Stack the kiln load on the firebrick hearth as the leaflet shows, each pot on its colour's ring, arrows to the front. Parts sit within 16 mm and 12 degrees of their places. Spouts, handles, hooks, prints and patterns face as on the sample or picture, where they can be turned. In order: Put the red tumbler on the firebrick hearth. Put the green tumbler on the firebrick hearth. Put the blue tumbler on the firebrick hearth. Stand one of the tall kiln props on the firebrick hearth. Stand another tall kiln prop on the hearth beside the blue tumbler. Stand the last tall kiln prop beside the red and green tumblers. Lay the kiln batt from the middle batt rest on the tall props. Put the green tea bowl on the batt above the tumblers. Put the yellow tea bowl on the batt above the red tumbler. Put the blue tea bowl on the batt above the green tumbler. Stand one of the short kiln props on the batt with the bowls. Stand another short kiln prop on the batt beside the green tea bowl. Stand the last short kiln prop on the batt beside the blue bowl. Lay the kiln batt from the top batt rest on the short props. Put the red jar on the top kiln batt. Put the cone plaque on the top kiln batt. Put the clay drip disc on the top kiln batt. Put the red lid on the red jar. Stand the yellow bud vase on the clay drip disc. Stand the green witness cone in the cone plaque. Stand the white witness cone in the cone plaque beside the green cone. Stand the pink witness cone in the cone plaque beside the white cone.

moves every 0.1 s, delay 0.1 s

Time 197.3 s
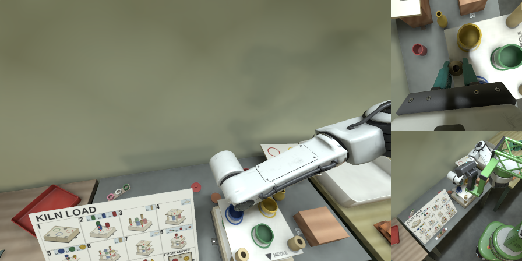C541 R552637310550587507514500401029e599547302

R500505500500500500517
hold
hold
hold
hold
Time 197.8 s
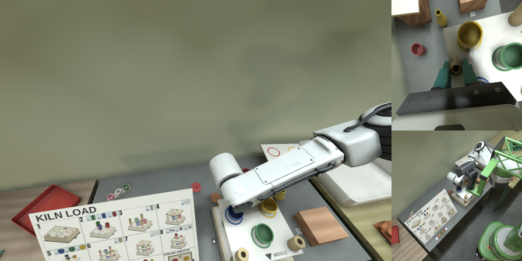C541 R552638310550587507514500401036e599547302

hold
hold
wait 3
R500492500
R500483500
R501473500
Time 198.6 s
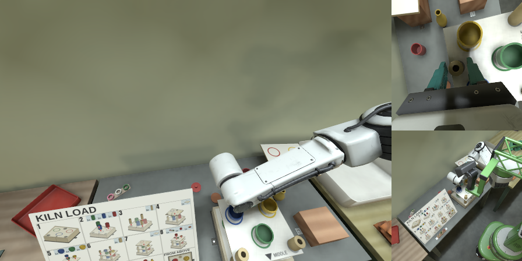C541 R552637310550587507514500401046e599547302

R501469500
R500473500
R500483499
R500492500
hold
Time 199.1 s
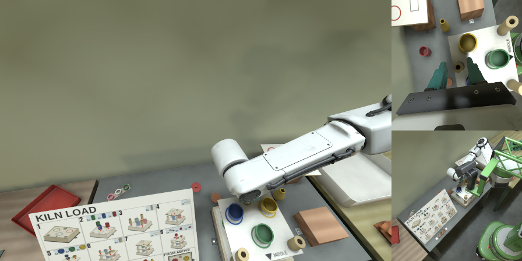C541 R552624310549587507514500401046e602538301

hold
hold
B497500500
B489500500
B476501500
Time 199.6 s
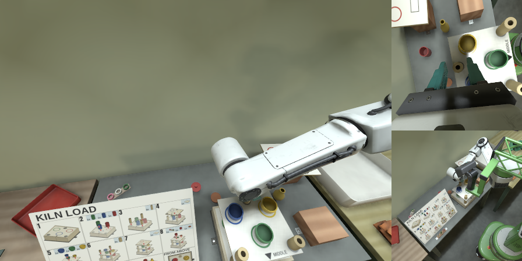C541 R552624310550587507514500401046e602538301

B464501500
B455501500
B447502500
B442502500
B439502500
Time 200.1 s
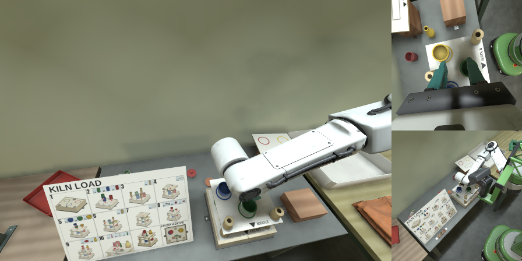C541 R552624310550587507514500401046e602538301

B438502500
B440502500
B445501500
B452501500
R500500500 B461501501
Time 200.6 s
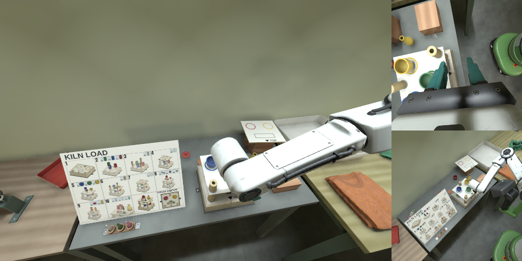C541 R552624310549587507514500401046e601538301

Re498497501 B473501500
B485501500
hold
hold
hold
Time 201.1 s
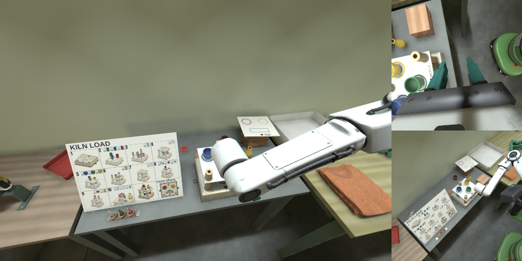C541 R552624310550587507514500401046e601538301

hold
hold
R500504500e500504500
R500511500e500512500
R500519500e500520500
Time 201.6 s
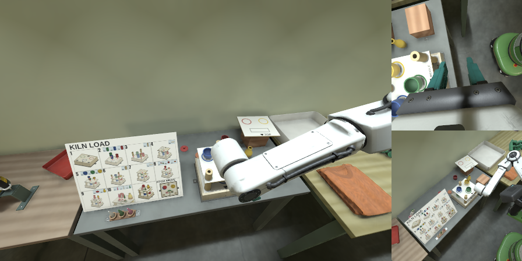C541 R552624310550587507514500401046e601538301

R500524500e500524500
R500527499e500526500
R500528499e500526500
R500524500e500523500
R500519501e500520500
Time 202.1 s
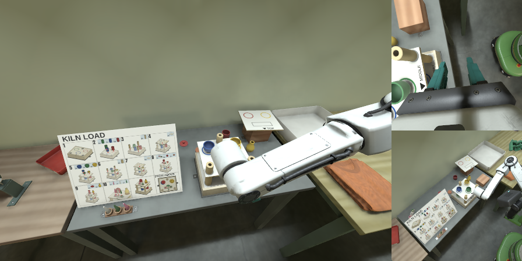C541 R552626310550587507514500401046e601539301

R500513500e501516500
R500506500
hold
hold
hold
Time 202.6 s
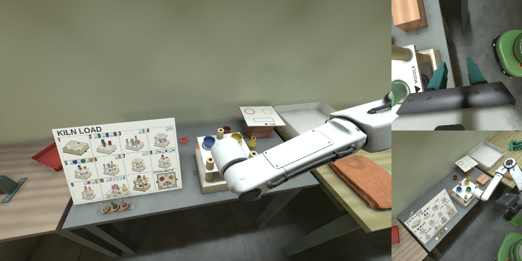C541 R552624310550587507514500401046e601538301

hold
R502496502502501500493
R505491506505503500500
R509484513510506500500
R513479518514508501500
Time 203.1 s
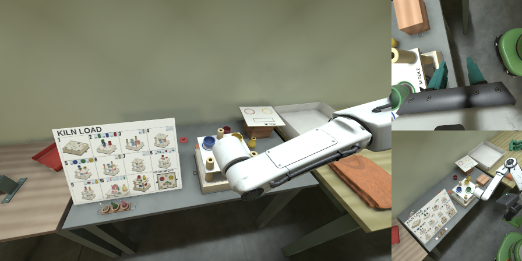C541 R554621313550586511510508401039e603535300

R515476520516509501500
R516475520516510500500
R516479521516510500500
R516483521516509500500
R516488520516509500500
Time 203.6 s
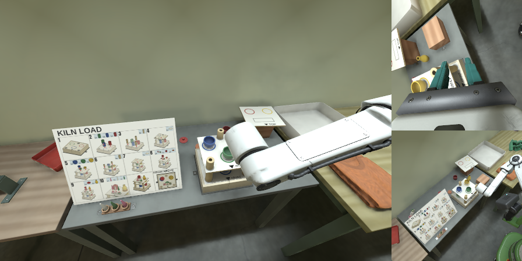C541 R562609324552581527492536407039e610529296

R516492520516509501500
R516495520516510501500
R516496520516510500500e505503497
R515497520517509500500e503503498
R516496520517509500500e504503498
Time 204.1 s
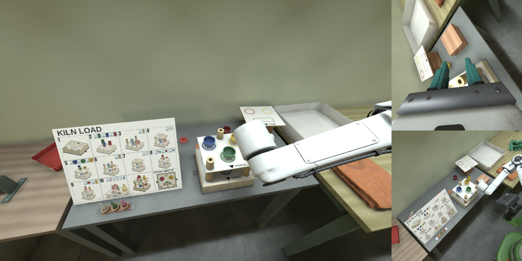C541 R571605335557571541476562425039e614529293

R516496519516509501500
R516497519516509501500
R517499519516510500500
R517499520516509500500
R518499522517507500500
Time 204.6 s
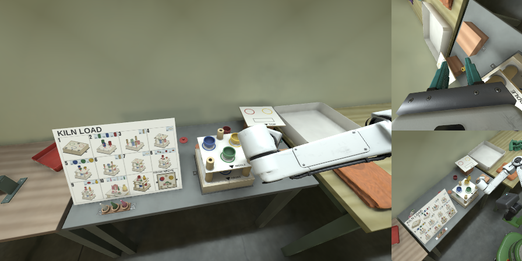C541 R580605346565558549464580452039e615534292

R519499525517505500500
R520499527515498498500
R520499529513490497500e508492495
R520500529511485496500e512493491
R519500528510484495500e517507485
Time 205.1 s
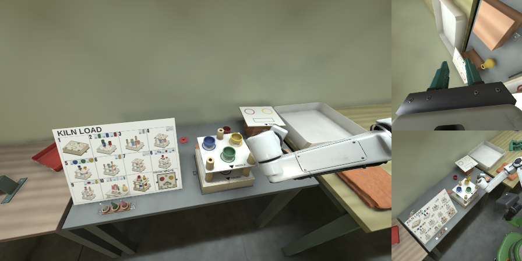C541 R590604361561541568470591473039e619535290

R517502527509483495500e521519480
R517503527509483495500e522525476
R517504527509483495500e521528474
R517505527509483495500e518526475
R516508526509483495500e514530476
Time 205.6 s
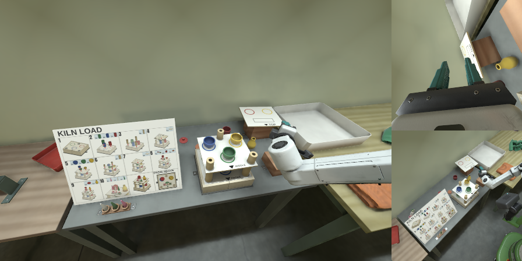C541 R600607376541522589485597482039e629547278

R516508526509484495500e510531478
R516509525509484495500e506531480
R516508525509483496500e502532483
R515508522507485496500e499527488
R513508517506488496500e496519495
